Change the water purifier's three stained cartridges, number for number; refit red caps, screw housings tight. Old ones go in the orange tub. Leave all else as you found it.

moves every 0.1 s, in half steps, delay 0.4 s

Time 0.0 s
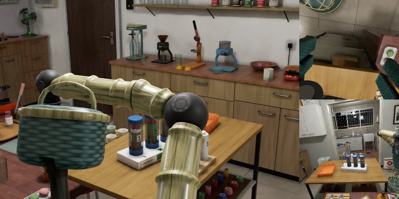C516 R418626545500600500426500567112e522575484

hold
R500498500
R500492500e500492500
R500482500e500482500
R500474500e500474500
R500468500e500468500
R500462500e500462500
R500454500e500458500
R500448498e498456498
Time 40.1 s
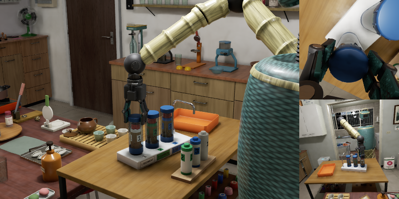C516 R483627620499600500595501469060e587507629

R505500497498392500500
R505500497498388500500
R505500497500388500500
R507500497500388500500
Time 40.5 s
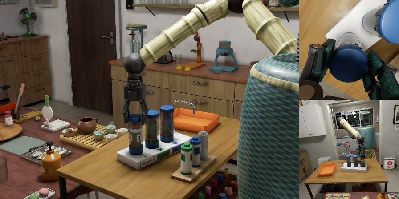C516 R483627620499600501599501485060e587509632

R507500497498390498500
R507500497498394498500
R508500500498394498500
R508500500500392500500
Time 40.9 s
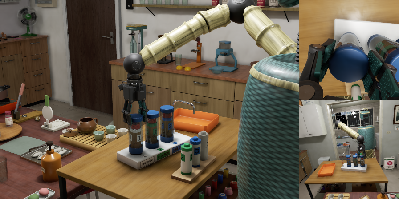C516 R483626620499600501578500562060e591519642

R508500500500394500500
R508500502500394498500
R508500502500392498500
R508500502500394498500
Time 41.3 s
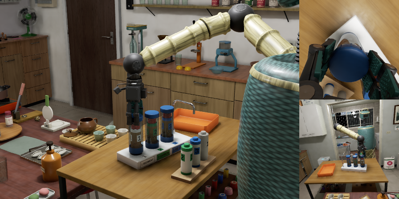C516 R483626620499600500509500600060e594529648

R508500502500394498500
R506500503500394500500
R506498503500394500500
R506498503500392500500
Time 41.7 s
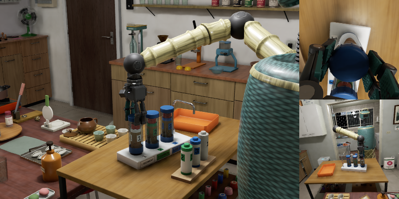C516 R483626620499600500435499576060e595537653

R506498503500394500500
R506496503500394500500
R506496503500394500500
R504496503500398500500
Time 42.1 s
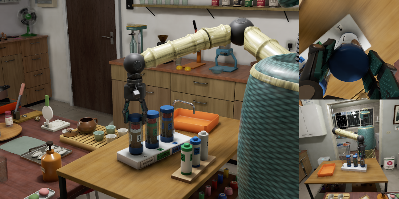C516 R483626620499600500400499506059e596544656

R504494503500398500500
R504494501500398500500
R504494501500406500500
R504494501500440500500
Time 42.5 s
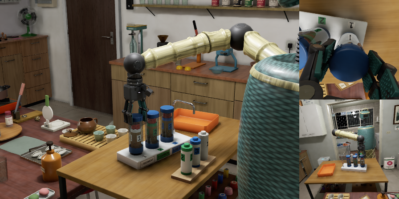C516 R483626620499600500426500433059e597549658

R504494501500478500500
hold
hold
R502498500
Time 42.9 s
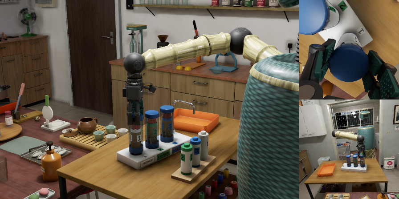C516 R483626620500600500490500400059e597554659

hold
hold
hold
R500500500
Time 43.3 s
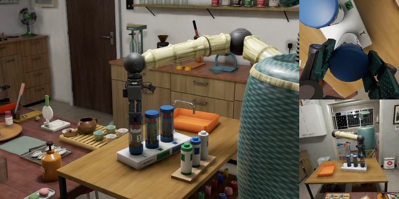C516 R483626620500600500500500400059e597554659

hold
hold
hold
R500500500500500500511
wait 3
R500498498
R502498498500528500500
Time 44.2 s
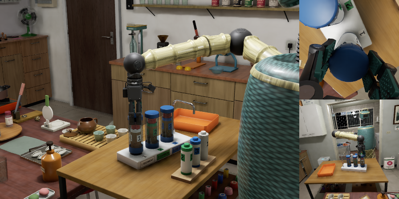C516 R483626620500600500500500400060e597554659

R502496500500570500500
R502496500500596500500
R500498500500604500500
R500500498500606500500
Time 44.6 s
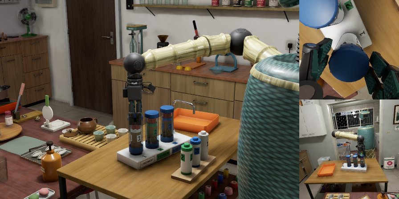C516 R484626620500600500497500400071e597554659

R500500500500604500500
R500500500500604500500
R500502500500604500500
R500500500500606500500
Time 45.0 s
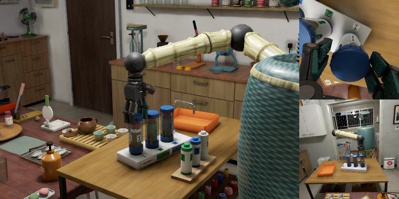C516 R484625620499600500432500427071e597550658

R500500500500604498500
R500500500500594500500
R500500498500556500500
hold
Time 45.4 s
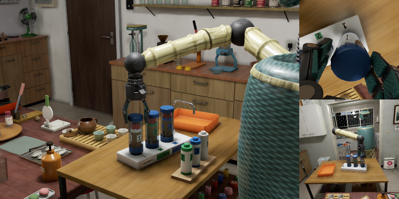C516 R484626620499600500400499498071e597543656

R500500500500502500500
R500500500500500500460
R500500500500500500460
R498500500500498500460
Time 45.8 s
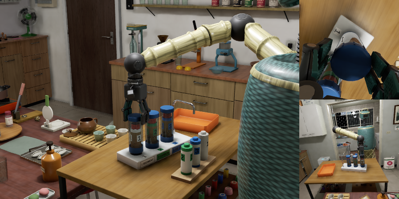C516 R484626620500600500414500550071e596538653

R503500496500498500460
R503500496500490500490
R503500496500452500490
R503500496500412500490
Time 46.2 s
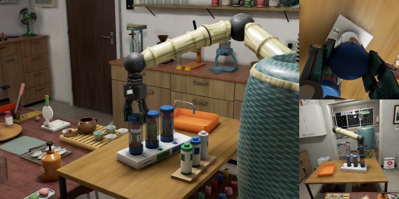C516 R483626621500600500414499551060e596538653

R505498497500396500500
R505498497498394500500
R505498495498394500500
R507496495498394500500
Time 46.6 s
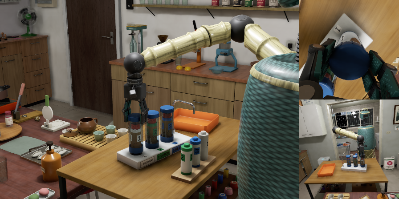C516 R483626621499600500404499528060e596539654

R504496499500394500500
R502498500500394498500
R498498498500396498500
R498496500500398500500
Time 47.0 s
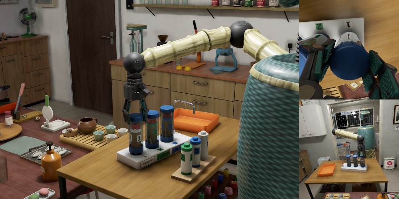C516 R483625620499600500413499451060e596546656

R500496500500422500500e501522506
R500500498500462500500
R500500498
hold
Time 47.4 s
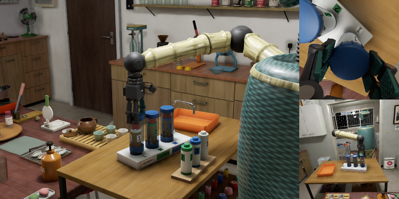C516 R484625620500600500474500403060e597551658

hold
R500498500
hold
hold
